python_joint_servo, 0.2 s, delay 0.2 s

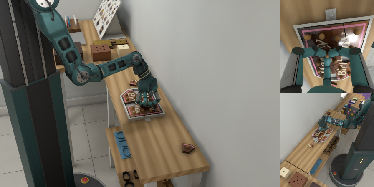R joints -77 12 84 -33 -73 -123, 228 389 23, 0 0 -100, -92 -40 0, 8, tips 0 -13 134, 10 6 134, -10 6 134. Torso joints 812. Base. Camera 1023 -498 856, -58 61 -54, 71 70 3
arm.servo_j([-1.344, 0.213, 1.467, -0.571, -1.269, -2.151])
arm.gripper.move(0.008)
arm.move_thumb(0.000, -0.013, 0.134)
arm.move_index(0.010, 0.006, 0.134)
arm.move_middle(-0.010, 0.006, 0.134)
torso.move(0.812)
base.move(0.000, 0.000, 0.000)

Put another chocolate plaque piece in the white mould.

arm.servo_j([-1.345, 0.213, 1.430, -0.578, -1.238, -2.129])
arm.gripper.move(0.000)
arm.move_thumb(0.000, -0.008, 0.131)
arm.move_index(0.000, 0.000, 0.126)
arm.move_middle(-0.001, 0.001, 0.127)
